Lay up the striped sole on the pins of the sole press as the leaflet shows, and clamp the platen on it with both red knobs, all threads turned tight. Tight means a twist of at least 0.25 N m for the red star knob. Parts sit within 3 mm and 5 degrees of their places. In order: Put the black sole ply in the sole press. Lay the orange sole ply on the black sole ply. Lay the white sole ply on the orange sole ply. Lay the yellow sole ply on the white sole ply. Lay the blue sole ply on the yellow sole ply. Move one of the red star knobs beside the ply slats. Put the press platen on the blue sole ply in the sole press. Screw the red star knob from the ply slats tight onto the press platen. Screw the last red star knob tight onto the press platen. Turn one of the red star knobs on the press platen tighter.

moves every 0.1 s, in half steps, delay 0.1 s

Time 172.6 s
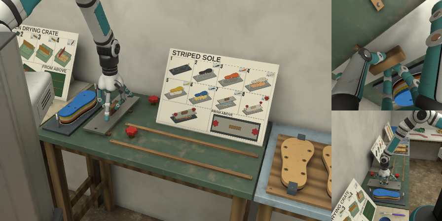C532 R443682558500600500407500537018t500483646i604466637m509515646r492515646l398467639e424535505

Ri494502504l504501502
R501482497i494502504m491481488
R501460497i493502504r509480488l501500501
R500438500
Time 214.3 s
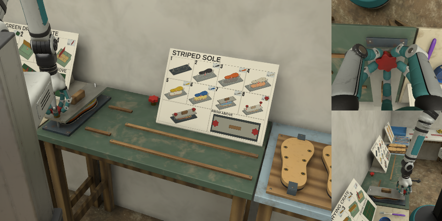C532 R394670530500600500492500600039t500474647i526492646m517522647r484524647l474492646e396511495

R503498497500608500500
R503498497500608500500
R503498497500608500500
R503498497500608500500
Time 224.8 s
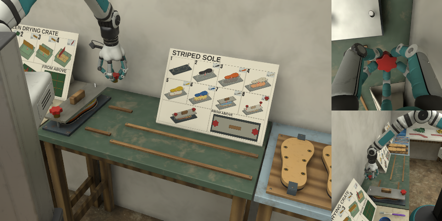C532 R437662590501599512598497519040t500473646i526491646m517523646r483523646l474491646e415534507

R422504512500488500500
R443502507501492502500
R463500504501496502500
R484498501
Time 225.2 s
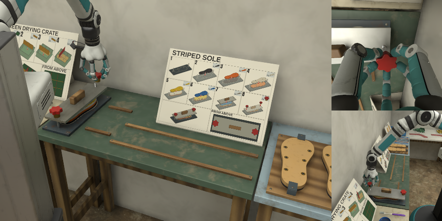C532 R421663592500599512596497526040t500473646i526491646m517523646r483523646l474491646e409534508

hold
hold
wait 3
R503498497
hold
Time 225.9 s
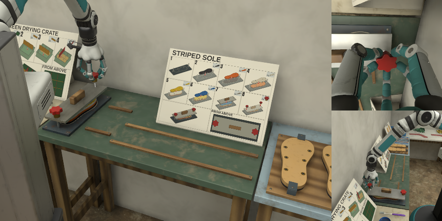C532 R420663593500599512596497527040t500473646i526491646m517523646r483523646l474491646e409534508

hold
hold
R501500497
R502504499
R502506499
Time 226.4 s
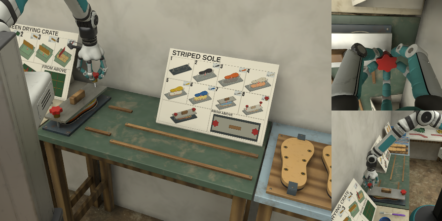C532 R420664592500599512596497527040t500473646i526491646m517523646r483523646l474491646e409535509

R502506499
R501506497
R501506497
R501506497
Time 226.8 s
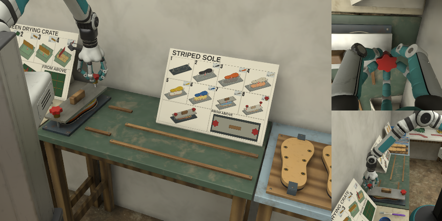C532 R420666593500599512596497527040t500473646i526491646m517523646r483523646l474491646e409536509

R501508497
R501508497
R501506497
R501504497
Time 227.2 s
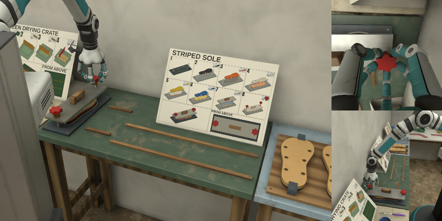C532 R420668592500599512596497527040t500473646i526491646m517523646r483523646l474491646e409537510

hold
hold
Rt500508497i488505494m492492495r508491495l510505495
Rt500504499i494503498m496496498r504496498l505502498
R501498497500502500500t500499500i499500500m500500501r500499500l500499500
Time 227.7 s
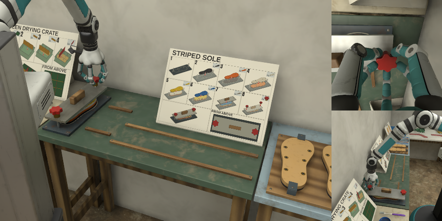C532 R420669593500599512596497527040t500473646i526491647m517523646r484523646l474491646e409538510

Ri501500500m500501500r499500500
R501498497500502500500m500501500r499500500l499500500
R501498497500504500500t500500499i501500499m500501499r500501499
R501498497500500500500t500499500m501501500r499502500l498500500
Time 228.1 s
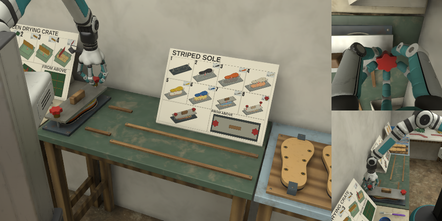C532 R420668592500599512597497524043t500471646i528490647m519524646r482523647l473491647e409538510

R502498499499476498500t500495500i505499500m503504500r497504500l495498500
R502498499500448494500t500494500i506499500m503505500r497504500
R501498497499424492500i504499500m502503500r498503500l496499500
R499498498497408491500t500498500m500501500
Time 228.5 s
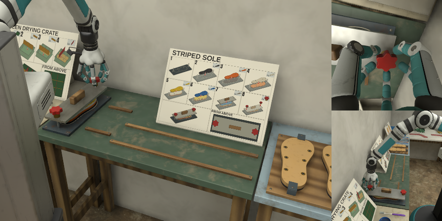C532 R420668592500599511578493563054t500465646i533489647m521528646r480528646l468489647e409538510

R499498498496400489500
R500498500496396489500l499500500
R501496497497396491500
R501498497497398492500
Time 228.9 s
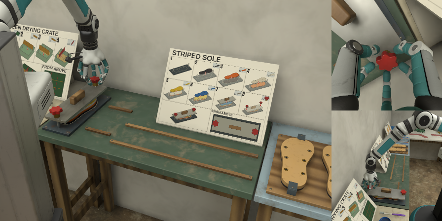C532 R420668593500600509521492597054t500465646i533489646m521528646r480528646l467489647e409539510

R501498497497398492500
R499498498497396492500
R500496500497396492500
R500496500497396492500
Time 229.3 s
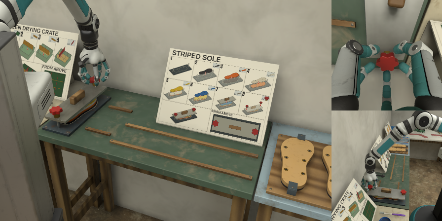C532 R420668593500600507447494584054t500465646i533489646m521528646r480528646l467489647e409540511

R499498498498396494500
R499498498498396494500
R502498499498398494500
R502496499496398495500
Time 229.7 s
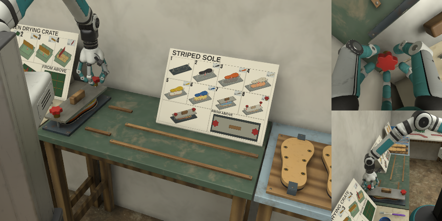C532 R420668593500600505403499523054t500465646i533489646m521528646r480528646l467489647e409541511

R501498497496396495500
R499498498497396497500
R499498498497396499500
R499498498497398499500
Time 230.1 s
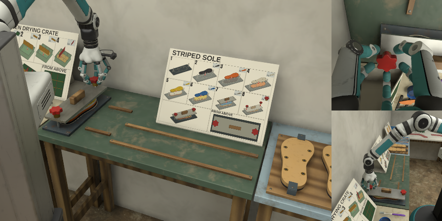C532 R420668593500600502414501449054t500465646i533489646m521528646r480528646l467489647e409542512

R501498497497408499500
R499496498497420499500
R499496498498440501500
R501498497500460500500
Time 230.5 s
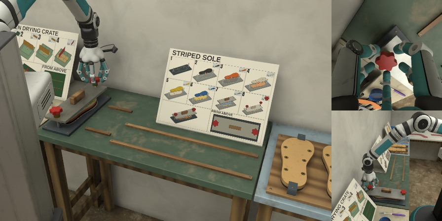C532 R420668593500600500458500409054t500465646i533489646m521528646r480528646l467489647e409543512

R502498499500480500500
hold
hold
hold
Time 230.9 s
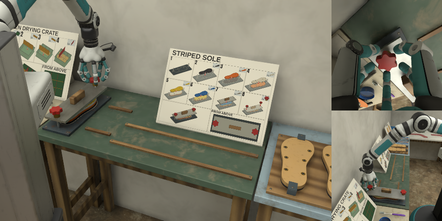C532 R420668593500600500466500406054t500465646i533489646m521528646r480528646l467489647e409544512

Rt500502500i497501500m498498500r502498500l503501500
R501498497500502500500t500504500i496502500m497497500r503496500l505502500
R501498497500504500500i496502500m497497500
R501498497500508500500t500504500i495501500m498497500r503496500l505502500
R501498497502516499500t500504500i495501500m498496500r503496500l505502500
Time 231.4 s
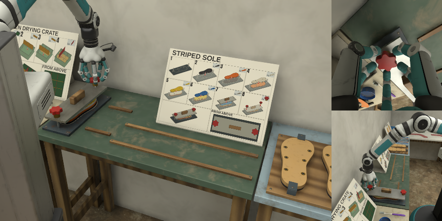C532 R420668593500600500463500407045t500469646i529491647m518525646r482524647l472491647e409544512

R501498497502530499500t500504500i495501500m498496500r503496500l505502500
R499498498500558500500t500504501i500501500m499499501r499500500l501500500
R501500497500586500500t500501499i496502498m498498499r502496498l505501498
R501500497500600500500t500504498i491504496m494494496r505492496l509502496
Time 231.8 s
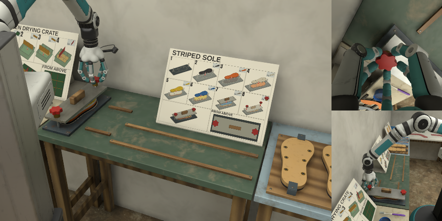C532 R420668593500600500422500437042t500472647i527491647m518524647r483523647l473492647e409543512

R501500497500602500500t500507496i487505494m491489494r508488494l514503494
R501498497500602500500
R501498497500602500500m493490495r508490495
R501498497500602500500
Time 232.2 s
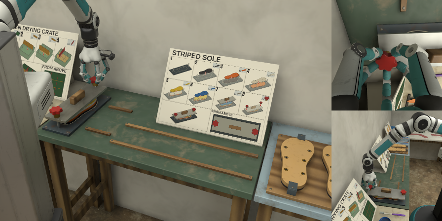C532 R420668593500600500400500498039t500473646i526491646m517523646r484522646l474492647e409544512

R501498497500602500500
R501498497500602500500
R501498497500602500500
R501498497502602499500
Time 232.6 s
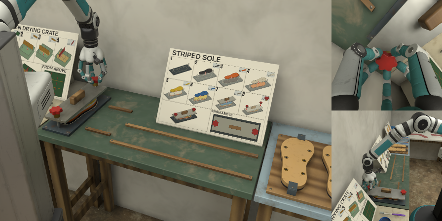C532 R420668593500600500433500574039t500473646i526491646m517523646r484522646l474492647e409544512

R501498497502602499500
R501498497500602500500
R501498497500602500500
R501498497500602500500
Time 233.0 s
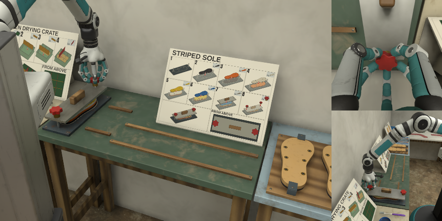C532 R420668593501600500493500600039t500473646i526490646m517523646r484522646l474492647e409544512

R501498497501602502500
R503498497501604502500
R501498497500604500500i489506495m492491495
R501498497500602500500
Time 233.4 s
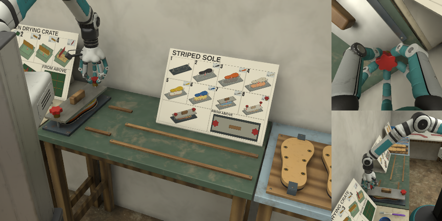C532 R420668593500600500571500570039t500473646i527490646m517523646r484522646l475492647e409544512

R501498497500596500500
R501498497500572500500
R501498497500542500500
R501498497500518500500
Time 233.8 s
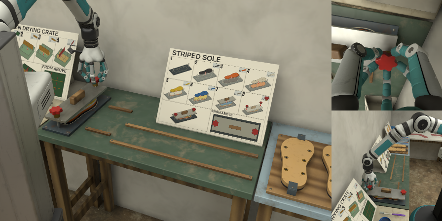C532 R420668593500600500594500533039t500473646i527490646m517523646r484522646l475492647e409544512

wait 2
Rt500505498i491505496m494493496r506493496l509502496
Rt500502499i497502499m498497499r502498499l503501499
R501498497500496500500t500499500i501500500m500501500r500501500l499500500
R501498497500492500500
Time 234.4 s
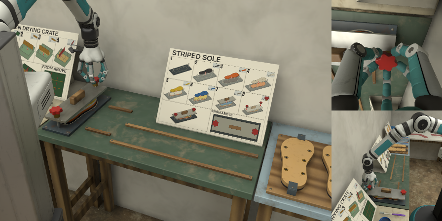C532 R420668593500600500595500531041t500472646i527490647m518523647r484523647l474492647e409544512

R501498497500484500500t500499500m500501500r500501500l499500500
R501498497500472500500t500499500i501500500m501500500r500501500
R501498497500442500500t500497500i502499500m502502500r498502500l497499500
R499498498500414500500t500497500i503498500m503503500r498503500
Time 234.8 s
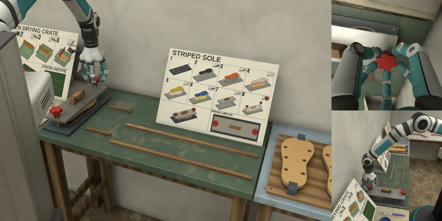C532 R420668593500600500588500547044t500470646i529490647m518525647r483524647l473491647e409544512

R499498498500400500500t500498500m502502500
R499498498500398500500i502499500r498502500l497499500
R501498497500398500500t500499500i501500500l497499500
R501498497500398500500
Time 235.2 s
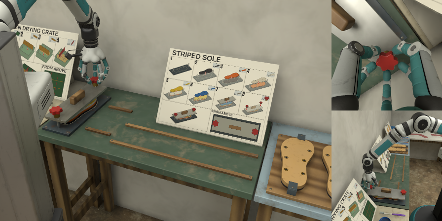C532 R420668593500600500533500594050t500468646i532489647m520527647r481527647l469490647e409544512

R501498497500398500500
R499498498500398500500t500499501i500501500
R499498498500398500500m499501500
R501498497500398500500
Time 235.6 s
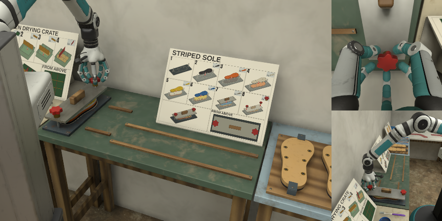C532 R420668593500600500459500591051t500467647i532489647m520527647r480527647l468490647e409544512

R502498499500398500500
R502498499500400500500
R499498498500400500500
R501498496500398500500
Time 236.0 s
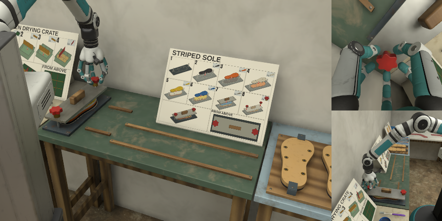C532 R420668593500600500408500538051t500466647i532490647m519528647r480527647l468490647e409544512

R501498497500398500500
R501498497500398500500
R499498498500398500500
R499496498500398500500
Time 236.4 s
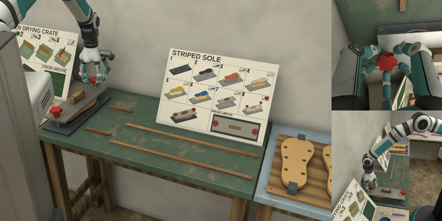C532 R420668593500600500407500464051t500466647i532490647m519528647r480527647l468490647e409544512

R502496499500398500500
R501498497500404500500
R501500497500430500500
R499500498501458502500
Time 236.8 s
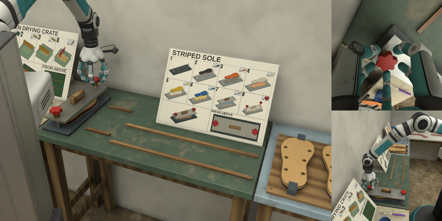C532 R420668593500600500453500412051t500466647i532490647m519528647r480527647l468490647e409544512

R501500497501480502500
hold
hold
R499498498
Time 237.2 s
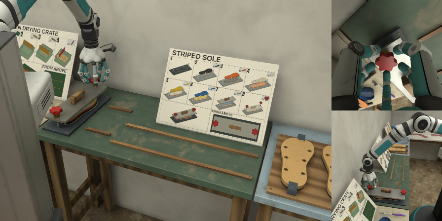C532 R420669593500600500465500406051t500466647i532490647m519528647r480527647l468490647e409544512

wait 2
Rt500505500i496501500m498496500r502497500l504501500
R501498497500502500500t500506500i495502500m497495500r503496500l506502500
R501498497500506500500t500506500i495502500r503496500
R501498497500508500500t500501500i494502500m497495500r503496500l506502500
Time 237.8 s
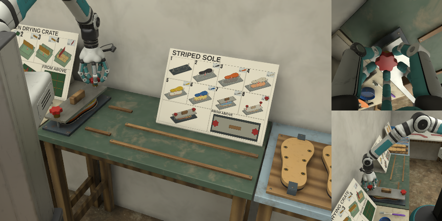C532 R420669593500600500463500407043t500470647i529491647m517524647r482524647l472491647e409544512

R501498496500516500500i499500500m497495500r503496500l506502500
R501498496500528500500t500500499m499499500r504495500l501500499
R501500497500558500500t500506498i494502497m497497498r502497498l506501497
R501500497500586500500t500510496i489504495m494494496r504494496l510503495
